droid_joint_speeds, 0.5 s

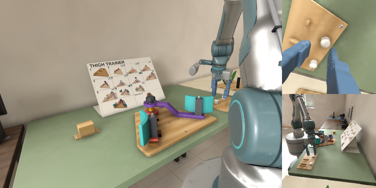R joints 33 27 106 -1 32 26, 518 -323 56, 21 -14 -97, 85 52 10, 41. Torso joints 20. Base. Camera -110 261 321, 93 -24 -29, -27 -96 -7

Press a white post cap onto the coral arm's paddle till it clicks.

[-0.02, 0.10, 0.03, -0.01, -0.13, 0.03, 0.64, 0.000, 0.000, 0.000, 0.000]
